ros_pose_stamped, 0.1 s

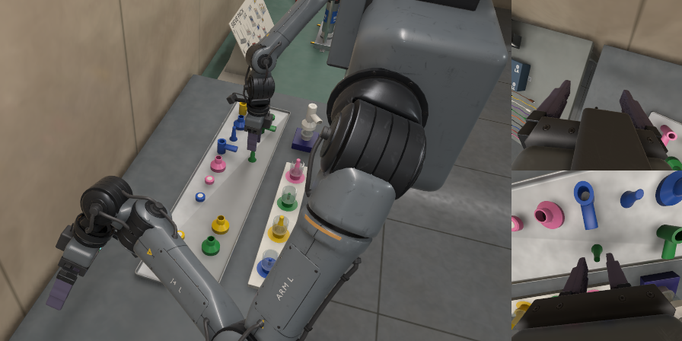R 307 -399 77, 0 0 -100, -3 -100 0, 36. L 502 298 221, 33 35 -88, 16 -94 -31, 94. Base. Camera 100 701 1010, 12 -72 -68, -96 -25 9
right_pose: {position: {x: 0.3071, y: -0.3995, z: 0.0771}, orientation: {x: 1.000, y: -0.016, z: 0.001, w: 0.000}}
right_gripper: {position: 0.0356}
left_pose: {position: {x: 0.5021, y: 0.2983, z: 0.2214}, orientation: {x: -0.968, y: -0.051, z: -0.180, w: 0.170}}
left_gripper: {position: 0.0940}
base: {forward: 0.0000, left: 0.0000, turn_left: 0.000}

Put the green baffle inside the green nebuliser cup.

right_pose: {position: {x: 0.3071, y: -0.3995, z: 0.0681}, orientation: {x: 1.000, y: -0.016, z: 0.001, w: 0.000}}
right_gripper: {position: 0.0000}
left_pose: {position: {x: 0.5021, y: 0.2983, z: 0.2213}, orientation: {x: -0.968, y: -0.051, z: -0.180, w: 0.170}}
base: {forward: -0.0001, left: 0.0000, turn_left: 0.000}
